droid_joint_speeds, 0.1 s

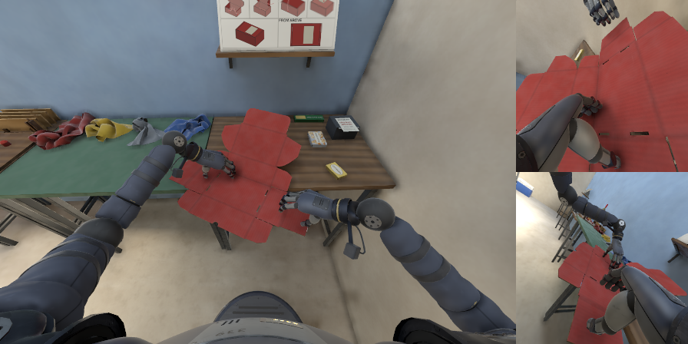R joints 0 46 -18 133 66 -53 -23, 381 -108 926, 18 33 -93, 43 82 37, 67, tips 15 6 125, 21 88 125, 4 88 125, -12 89 121, -27 90 109. L joints 42 31 -34 81 75 -79 -66, 580 165 885, 18 -1 -98, -5 100 -1, 94, tips 15 8 124, 21 -101 125, 4 -101 125, -12 -101 122, -28 -99 105. Torso joints 717. Base. Head 1 49. Camera 123 0 1426, 66 1 -75, 1 -100 0

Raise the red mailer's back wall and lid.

[0.04, -0.26, -0.45, 0.07, -0.41, -0.13, 0.04, 0.30, 0.000, 0.000, 0.000, 0.000, 0.000, 0.000, 0.000, 0.000, 0.000, 0.000, 0.000, 0.000, 0.000, 0.000, 0.000, 0.00, 0.00, 0.00, 0.00, 0.00, 0.00, 0.00, 0.17, 0.001, -0.010, -0.001, 0.000, 0.000, 0.000, 0.000, 0.000, 0.000, 0.000, 0.000, 0.000, 0.000, 0.000, 0.000, 0.000, 0.000, 0.000, 0.00, 0.00, 0.00]
